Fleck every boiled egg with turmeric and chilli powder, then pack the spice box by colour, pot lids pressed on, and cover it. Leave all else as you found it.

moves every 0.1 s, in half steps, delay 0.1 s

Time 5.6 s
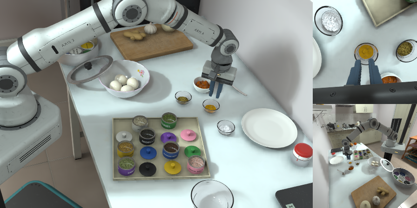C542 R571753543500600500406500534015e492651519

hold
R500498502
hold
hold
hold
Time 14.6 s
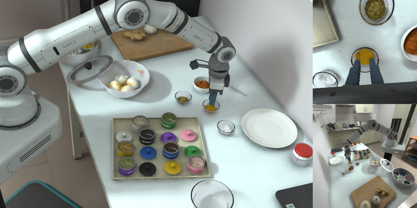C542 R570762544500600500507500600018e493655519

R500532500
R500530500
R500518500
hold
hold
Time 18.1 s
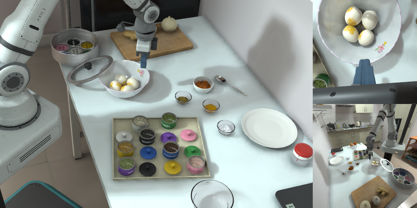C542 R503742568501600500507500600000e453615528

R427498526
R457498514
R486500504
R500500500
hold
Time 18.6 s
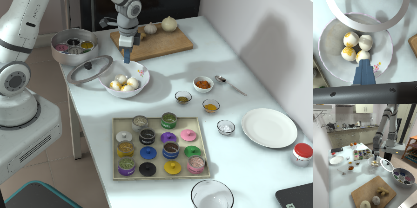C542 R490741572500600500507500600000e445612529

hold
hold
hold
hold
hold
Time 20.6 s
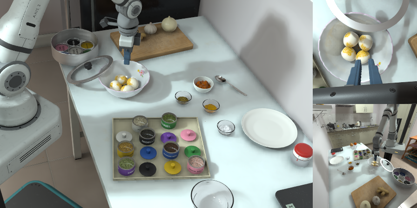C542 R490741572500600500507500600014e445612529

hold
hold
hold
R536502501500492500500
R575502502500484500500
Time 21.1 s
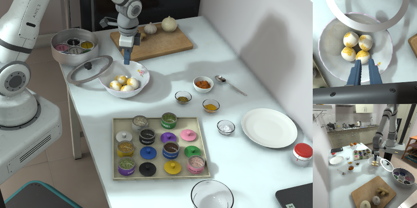C542 R491741572500600500506500600014e445612529

R599504503500480500500
R607504502500476500500
R611504501500476500500
R613504503502476500500
R613504503502476498500
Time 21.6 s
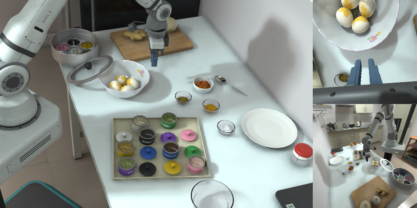C542 R518743573499600500486500599014e459621531

R611502501500474498500
R611506501500474498500
R611512503500476498500
R605526502500478498500
R597542503500478500500
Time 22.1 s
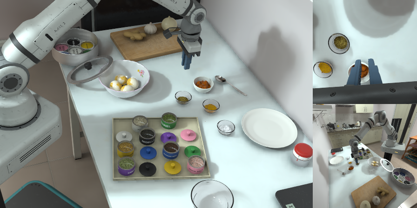C542 R548745573500600500464500593014e476637533

R583552501502482500500
R565550502502486498500
R536530501
R512510500500498498500
hold
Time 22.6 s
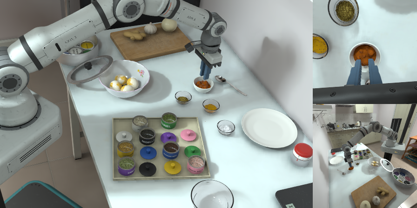C542 R564755574500600500453500588014e488658534

R498498500
R500502502
R507514505
R513526508
R513532506
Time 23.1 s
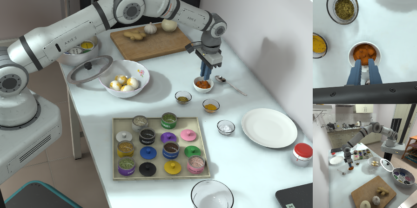C542 R565757574500600500453500588014e489660535

R504528503
R500526500
R500526500
R500528500
R500524500
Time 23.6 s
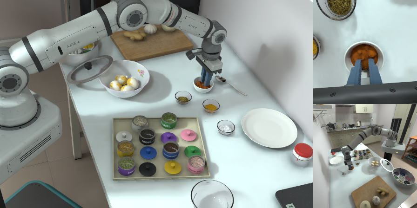C542 R566765575500600500453500588014e491666536

R500516500
hold
hold
R500498498500500500486
hold
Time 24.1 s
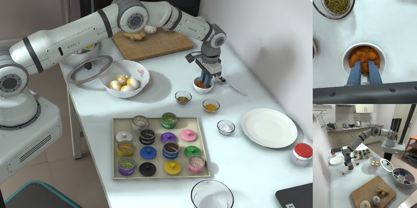C542 R566768575500600500453500588014e492668536

hold
hold
R500496500
R500474500
R498448500
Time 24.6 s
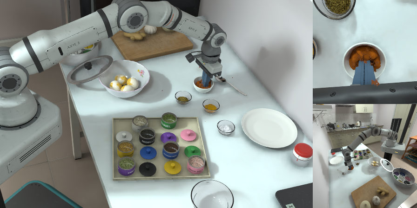C542 R567767575500600500453500588000e492668536

R498420500
R494408499
R471416498
R443436495
R416462493
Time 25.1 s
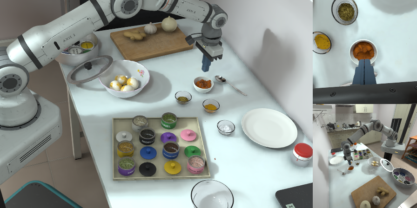C542 R563746575500600500452500588000e487655534

R400486491
R392498492
R392498492
R392498492
R392498492
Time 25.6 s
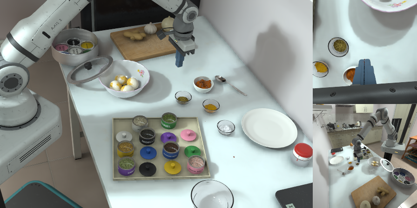C542 R536743573501600500452500588000e472632532

R392498492
R394498490
R394498492
R394498492
R392498492
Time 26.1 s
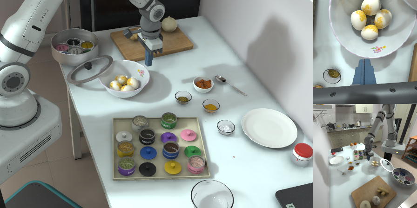C542 R507742570501600500452500588000e456618530

R394498492
R406498492
R425500494
R457500498
R486500500
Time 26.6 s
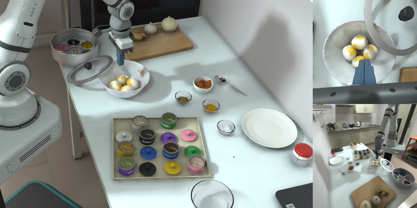C542 R483742568501600500452500588000e442610527

hold
hold
hold
hold
R502502500
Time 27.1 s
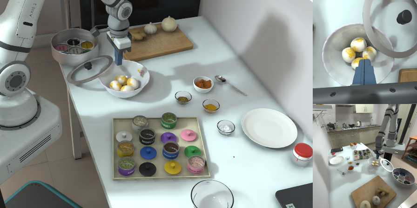C542 R482741569500600500452500588000e441609527

hold
hold
hold
hold
hold
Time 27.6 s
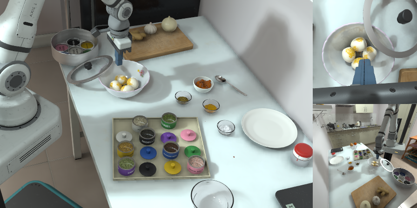C542 R483742568500600500452500588000e441609527

hold
hold
hold
R500500500500500500514
hold
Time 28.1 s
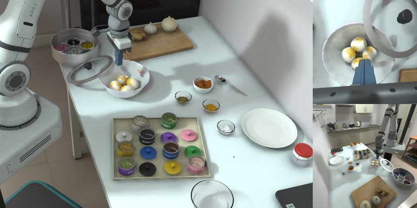C542 R483742568500600500452500588000e441609527

hold
hold
hold
hold
hold
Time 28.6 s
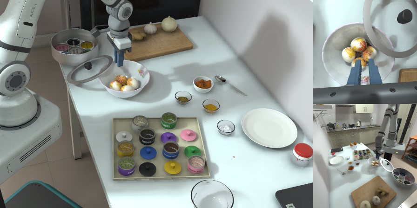C542 R483742569500600500452500588014e441609527

hold
hold
hold
R534502501
R569502503
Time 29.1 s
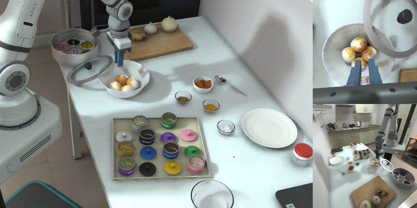C542 R483742569500600500452500588014e441609527

R596504505
R602502507
R606502506
R608502506
R608502506
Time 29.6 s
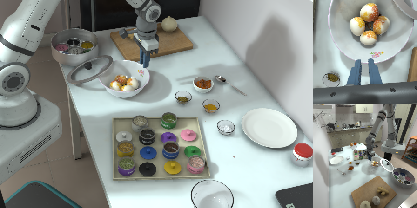C542 R509743570500600500452500588014e454617530

R608502506
R608504506
R606504506
R606506506
R606512506
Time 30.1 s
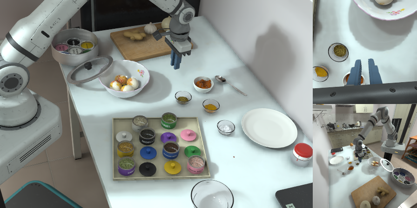C542 R538743572499600500452500588014e470630532

R602528507
R592544506
R577550506
R561546504
R534528501
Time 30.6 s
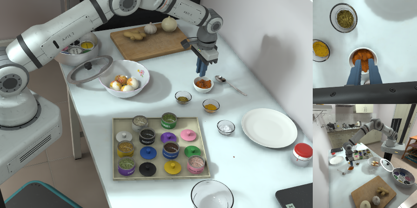C542 R562753573499600500452500588014e486652534

R510510501
hold
hold
hold
hold
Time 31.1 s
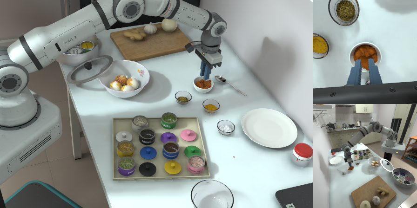C542 R565756573500600500453500588014e489658534

hold
hold
hold
R492512497
R485526494
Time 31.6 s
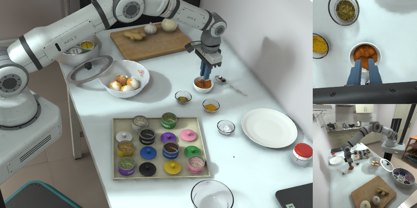C542 R564756573500600500453500588014e488658534

R487532496
R496528497
R500528498
R500526500
R500526500
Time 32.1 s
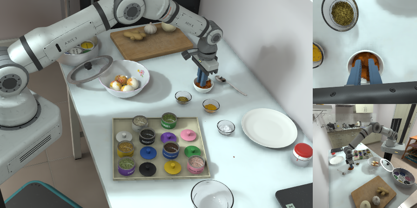C542 R562764572500600500452500588014e489660535

R500524500
R500516500
hold
hold
R500500500500500500486
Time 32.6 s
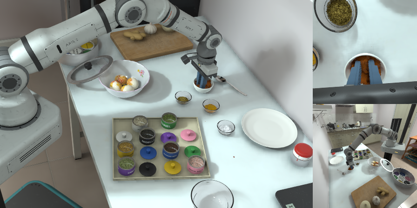C542 R562768573500600500452500588014e490663535

hold
hold
hold
R500494500
R500472500
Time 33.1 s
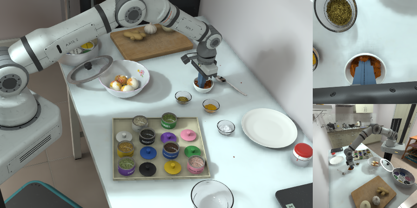C542 R562768573500600500452500588000e490663535

R498444498
R494416497
R483406496
R447428495
R412460489
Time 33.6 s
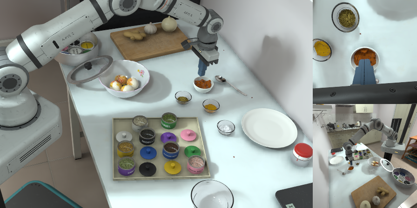C542 R560750572500600500453500588000e486652533

R391480486
R389488486
R387492487
R387492485
R387490485
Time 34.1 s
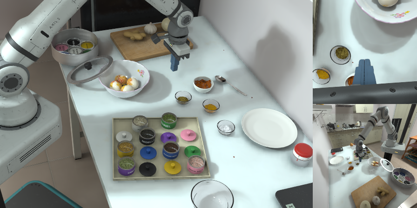C542 R531745569500600500452500588000e470630531

R389490486
R389490486
R391490486
R401492487
R418494491
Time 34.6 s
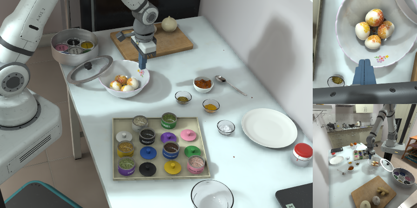C542 R502742565501600500452500588000e453615527

R453496494
hold
R500502500
hold
hold
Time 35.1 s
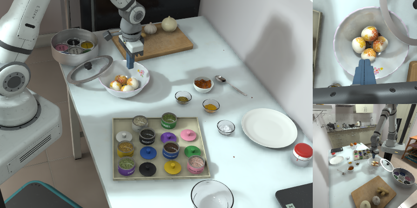C542 R493741564500600500452500588000e446611525

hold
hold
hold
hold
hold
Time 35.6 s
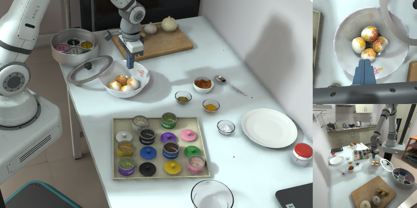C542 R493741564500600500452500588000e446611525

hold
R500500500500500500514
hold
hold
hold
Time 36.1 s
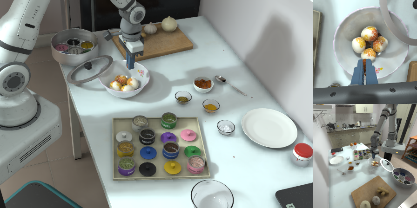C542 R493741564500600500452500588009e446611525

hold
hold
hold
hold
hold
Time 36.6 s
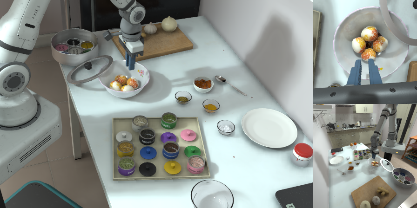C542 R493741564500600500452500588014e446611525

hold
hold
R499504466500500500516
R498508428
R497512402
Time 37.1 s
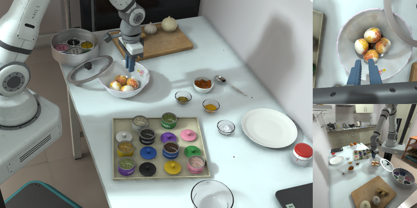C542 R493742559500600500452500588014e447611524

R496512394
R495514390
R497514389
R497518389
R496524392
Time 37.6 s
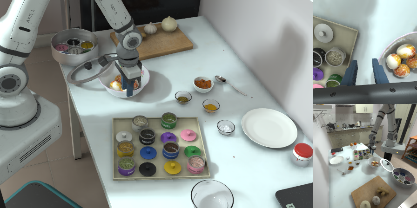C542 R493746531500600501452499588030e447607512

R496532396
R497542402
R499544413
R499540430
R498524458
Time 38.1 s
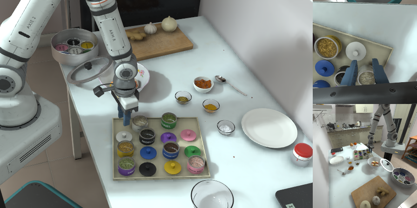C542 R492756505499600501452499588030e455610500

hold
hold
hold
R506518497
R507536495
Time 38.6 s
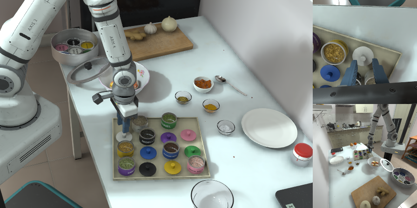C542 R492758501500600500452500588030e458611498

R505544495
R504538497
R500524500
hold
hold
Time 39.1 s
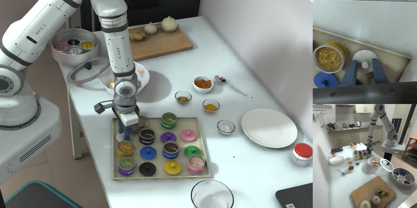C542 R493767501500600500452499588030e468618498

R500498500500500498470
hold
hold
hold
hold
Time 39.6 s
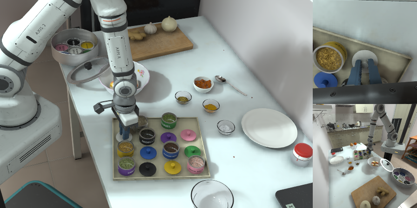C542 R493767501500600500452500588013e468618498

hold
R500494500
R500470500
R500440500
R505420507
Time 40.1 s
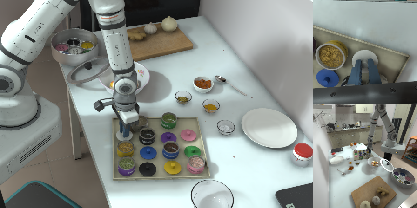C542 R493763501500600500452500588012e465616498

R515416518
R537434537
R554458555
R558476559500498502500
R547482548
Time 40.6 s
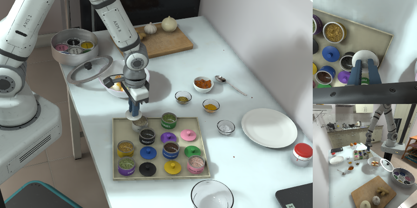C542 R502746510500600500452500588012e451608500

R526490527
R509496509
R502500502
hold
R500504500
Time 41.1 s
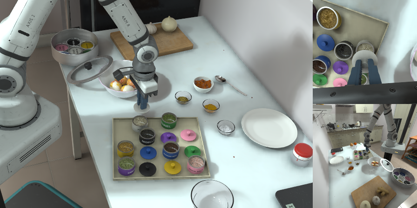C542 R506744515500600500452500588012e453609503

R498526498
R498552498
R498562498
R498558500
R498542500
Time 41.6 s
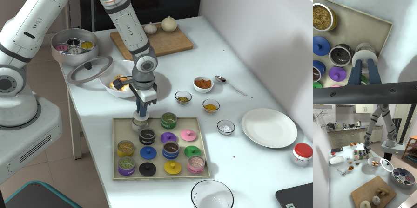C542 R506753515500600500452500587012e460613504

R500528500
R500528498
R500532498
R500532498
R500518498
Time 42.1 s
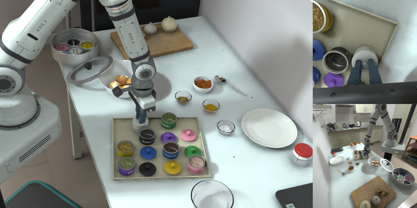C542 R506761515500600500452500587013e466618506

R500488500
R500452500
R500420500
R496416499
R500448500
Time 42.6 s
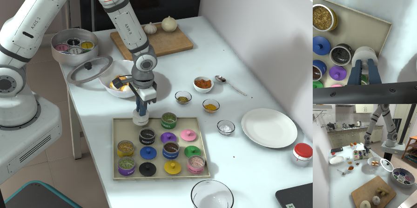C542 R506749515500600500452500587013e459613504

R500482500
hold
R500500500
R497496504
R483480524
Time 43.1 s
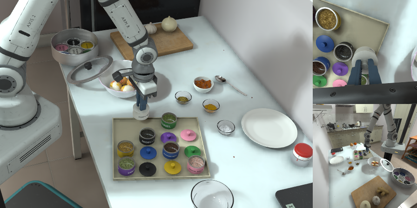C542 R506745515500600500452500587013e454609503

R468464549
R455456569
R446458580
R443468584
R439482589
